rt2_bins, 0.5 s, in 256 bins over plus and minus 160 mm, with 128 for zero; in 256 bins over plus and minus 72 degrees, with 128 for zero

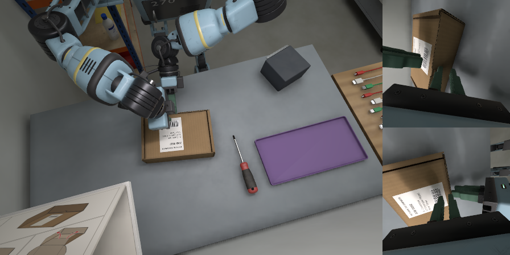R 586 -104 99, -16 15 -98, -98 6 17, 12. L 545 -83 45, 76 -7 -65, -65 5 -76, 18. Base. Camera 846 -47 703, -32 2 -95, 18 98 -4

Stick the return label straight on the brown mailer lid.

0 141 63 179 128 128 128 70 137 160 182 129 147 128 127 128 128 128
